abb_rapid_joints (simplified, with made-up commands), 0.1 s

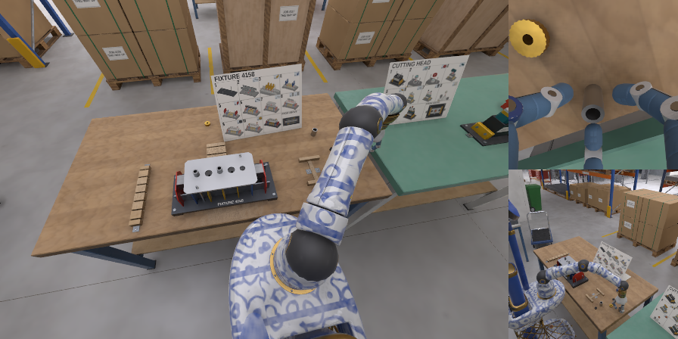R joints 34 65 -32 55 31 68 -7, 474 -459 33, -1 0 -100, 57 -82 0, 42, tips 0 -29 147, 24 14 146, -25 15 147. Torso joints 523. Base. Camera 9 138 714, 54 -10 -83, -18 -98 0
MoveAbsJ [33.9,64.7,-32.2,54.9,31.0,67.8,-6.9], v10, fine, tool0;
g_MoveTo 41.9;
Set_thumb [0.0,-29.2,146.8];
Set_index [24.3,14.4,146.3];
Set_middle [-25.3,14.9,146.9];
Set_torso [522.6];
Set_base [0.0,0.0,0.0];

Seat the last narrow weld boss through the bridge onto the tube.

MoveAbsJ [33.9,64.8,-32.1,55.1,31.0,67.4,-7.0], v30, fine, tool0;
Set_thumb [0.0,-29.3,146.8];
Set_index [24.4,14.5,146.2];
Set_middle [-26.0,15.1,146.9];
